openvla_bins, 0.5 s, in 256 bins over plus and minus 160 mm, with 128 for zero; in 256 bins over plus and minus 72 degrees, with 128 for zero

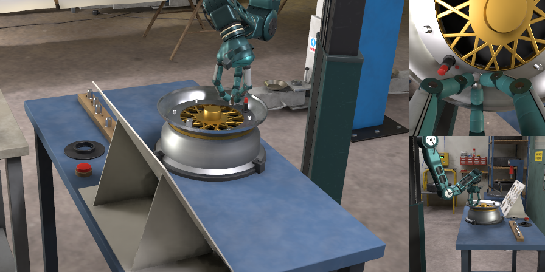R 75 -105 1779, -4 90 44, -69 -35 64, 11, tips 0 -14 152, 12 7 152, -11 7 152. Base. Camera 813, 4 -90 -44

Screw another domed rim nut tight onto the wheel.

128 126 127 125 201 164 0 128 127 128 129 128 128 128 128 128 128 128 128
